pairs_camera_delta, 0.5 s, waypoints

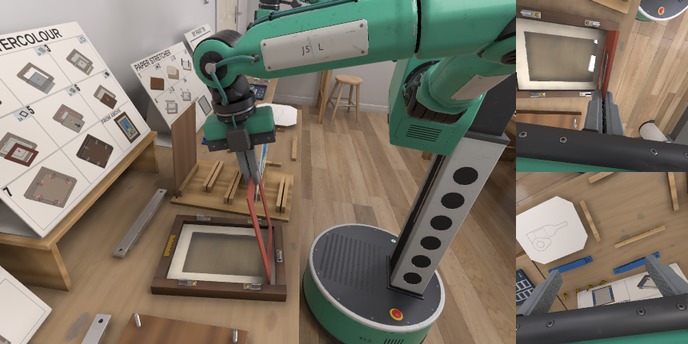R 28 -417 1042, -7 84 54, -33 49 -81, 110. L -11 9 556, 19 84 51, 98 -13 -15, 2. Base. Camera 1316, 7 -84 -54

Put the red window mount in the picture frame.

R: position x=+0 y=+0 z=-1 rotation rx=+0.3 ry=+0.1 rz=-0.1 | L: position x=+7 y=+2 z=-1 rotation rx=+0.3 ry=-2.2 rz=-1.4 grip=+47 | base forward=+0 left=+0 turn_left=+0.0
